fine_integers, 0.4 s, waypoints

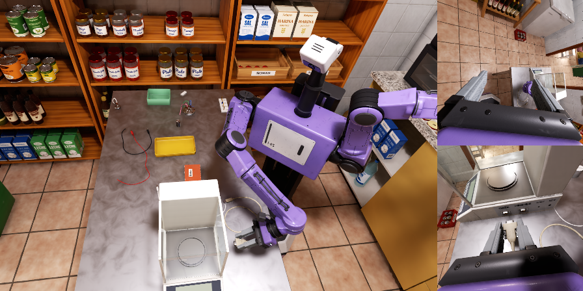R 520 41 96, 54 -58 -61, -73 -69 1, 30. L 247 481 530, 66 -6 -75, 41 -81 43, 94. Base. Camera 939 132 1049, -59 -32 -74, -56 83 8
52048,4140,9569,23333,-10010,11365,2979,24668,48064,53043,25842,8092,9488,9400,0,0,0

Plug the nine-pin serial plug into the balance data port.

55072,3048,5674,23506,-10365,10959,2009,24648,48020,53059,25837,8084,9492,9400,5,1,3
